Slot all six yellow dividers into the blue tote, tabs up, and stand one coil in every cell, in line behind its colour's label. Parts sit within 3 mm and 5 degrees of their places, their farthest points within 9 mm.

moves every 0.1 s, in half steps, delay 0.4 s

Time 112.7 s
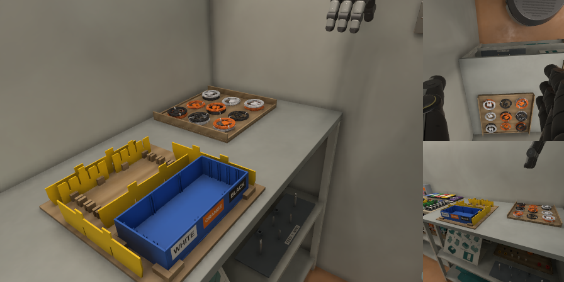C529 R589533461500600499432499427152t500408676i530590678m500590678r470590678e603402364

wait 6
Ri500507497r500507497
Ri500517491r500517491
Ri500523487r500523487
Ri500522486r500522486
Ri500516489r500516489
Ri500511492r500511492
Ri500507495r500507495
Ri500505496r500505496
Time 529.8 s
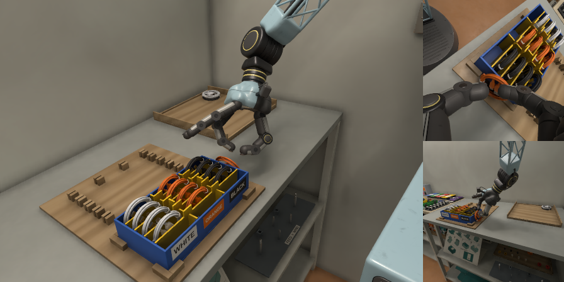C529 R504597405474578443409461488012t500481658i530625657m500517660r470624657e597458418

R486488493527470507500
R487490494526470508500
R489492495528468509500
R490492493529470508500
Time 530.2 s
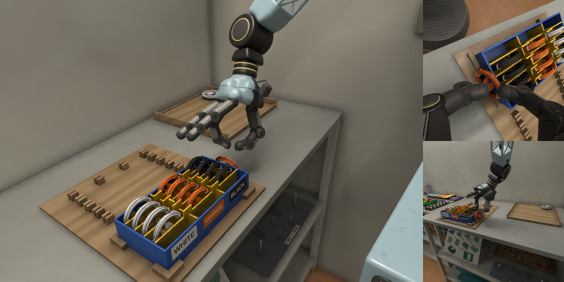C529 R501594404481587454417461461012t500481658i530625657m500517660r470624657e592451412

R490496490527470507500
R491496492524472507500
R496498495518478505500
R498498496512486504500
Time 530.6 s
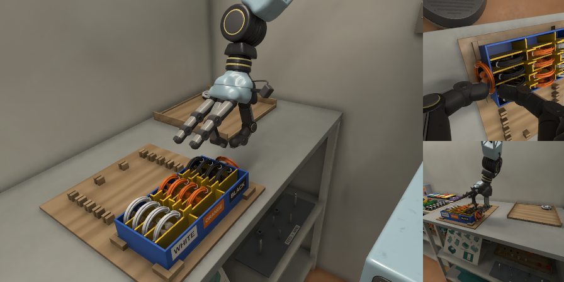C529 R499592403484594469432467435012t500481658i530625657m500517660r470624657e587445405

hold
hold
hold
R500506500504500498500
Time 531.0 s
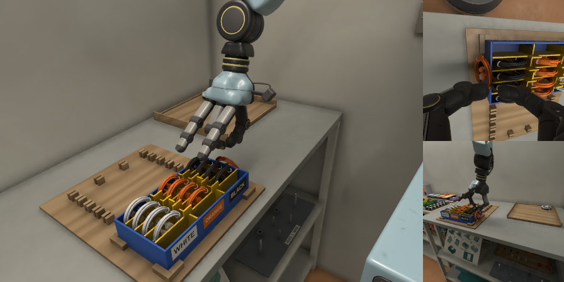C529 R498592402485596477442473423012t500481658i530625657m500517660r470624657e584440399

R500514500508500496500
R498524499513500492500
R500528500514500490500
R498528499
R498522499505500496500
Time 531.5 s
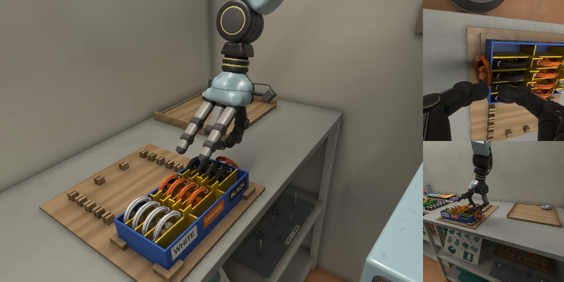C529 R498593402486597479443475422012t500481658i530625657m500517660r470624657e582439398

R502518501503500499500
R501510498
R501506498
hold
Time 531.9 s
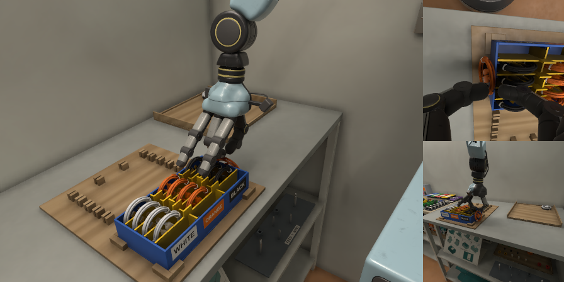C529 R497599402490599486442483420012t500481658i530625657m500517660r470624657e573439396

hold
hold
Rt500502499m500498500
Rt500505499m500495500
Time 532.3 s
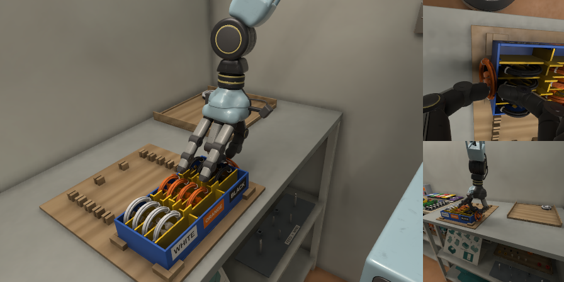C529 R498601402490599487442484420012t500481658i530625657m500517660r470624657e572439396

hold
Rt500504500m500495500
Rt500499500m500499500
Rt500501499i500497502m500495497r500497502
R500498500t500501498i500493506r500494505
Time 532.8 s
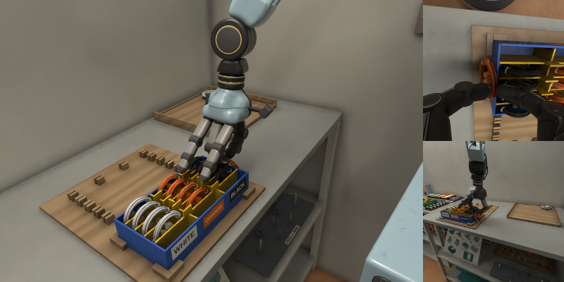C529 R498601402490599487442484420006t500484658i530625657m500514660r470624657e572439396

R502492504t500503498m500494497r500493505
R504484505i500494505r500495504
R505466506t500504498i500492506r500494504
R507448507t500505498i500492506m500494497r500495504
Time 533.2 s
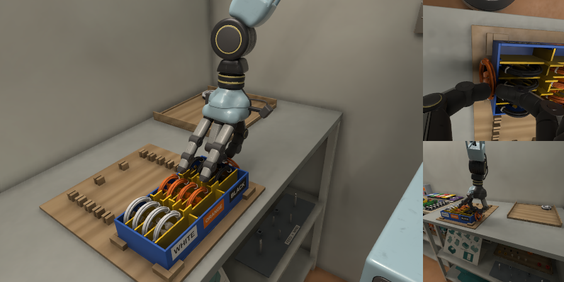C529 R498600402490599487442484420005t500484658i530622659m500512660r470622659e572439396

R507432505500506500500i500492505m500493497r500495504
R503430499500514500500t500506497i500493505m500492496r500495504
R498440492499524502500i500494504m500491495r500493505
R496454485499532502500t500507497i500493504m500490495r500492505
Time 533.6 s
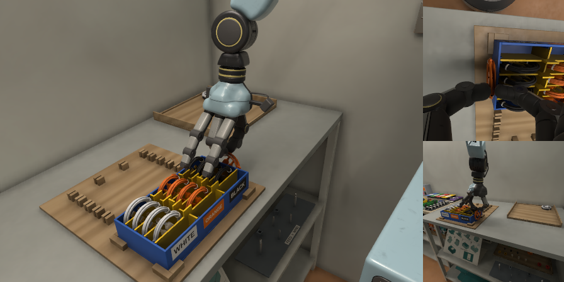C529 R499594404490599487442484420004t500484658i530613666m500512660r470615664e576436393

R496464478499538502500t500507496i500495503m500489494r500492505
R493468471499540502500t500508496i500495503m500488494r500492505
R492470465499542502500i500495503m500488493r500492504
R492474463499542502500
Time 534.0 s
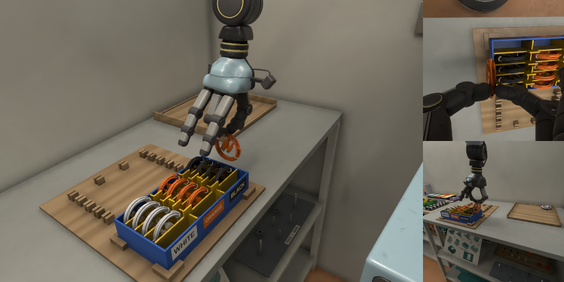C529 R499582403488599489431484430004t500484658i530605671m500512660r470608670e581429382

R489478456498540503500
R487480452498540503500r500497501
R488484450499540502500
R488486448499540502500
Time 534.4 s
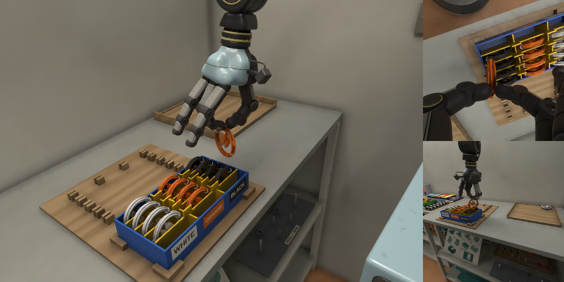C529 R497576396484598493413483453004t500485658i530600675m500512660r470598675e580422368

R486490446499540502500
R486492446499540502500
R486496446499540502500
R487500449499540504500
